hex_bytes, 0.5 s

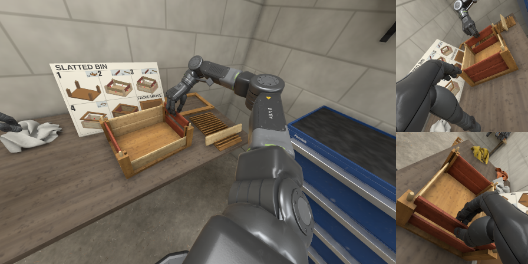R -59 348 523, -7 100 -7, -75 -9 -65, 4, tips 15 38 124, 23 56 125, 6 56 125, -10 43 56, -22 42 51. L -422 262 188, 20 94 29, -53 35 -77, 96, tips 15 12 123, 21 -106 124, 4 -106 125, -13 -107 122, -28 -104 102. Base. Head -54 36. Camera 475, 9 65 75, 99 -13 0

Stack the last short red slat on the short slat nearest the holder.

7F77F78A2800800800FFF800800800800800800800800800800800800800800800800800800800800800000800800800800800800800800800800800800800800800800800800800800
